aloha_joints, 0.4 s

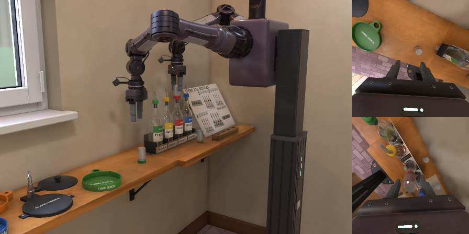R joints 122 11 -120 95 -63 29 111, 480 -24 293, 0 1 -100, 88 -47 0, 54. L joints 122 70 -133 109 -74 6 -38, 424 368 212, 0 0 -100, 26 -97 0, 54. Torso joints 799. Base. Camera -502 1476 496, 54 -82 -19, -84 -55 0
[2.129, 1.219, -2.320, 1.909, -1.299, 0.100, -0.671, 0.49, 2.132, 0.196, -2.101, 1.667, -1.102, 0.505, 1.935, 0.49, 0.799, 0.000, 0.000, 0.000]

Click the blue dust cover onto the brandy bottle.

[2.129, 1.220, -2.320, 1.911, -1.299, 0.099, -0.671, 0.49, 2.185, 0.207, -2.070, 1.652, -1.154, 0.570, 1.976, 0.49, 0.800, 0.000, 0.000, 0.000]
